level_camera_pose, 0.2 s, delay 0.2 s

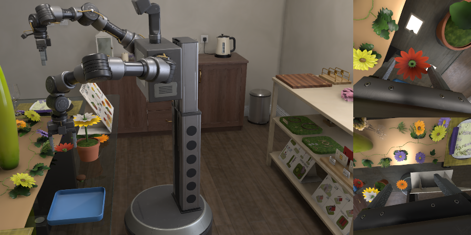R -709 398 1852, 0 100 0, -28 0 96, 110. L -513 694 1416, 0 100 0, 92 0 38, 84. Base. Camera 833, 0 37 93, 100 1 0
R323600713500600500472500596110 L372674604500600500592500538084 B500500500

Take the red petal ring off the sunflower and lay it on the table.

L371697602500600500592500538080
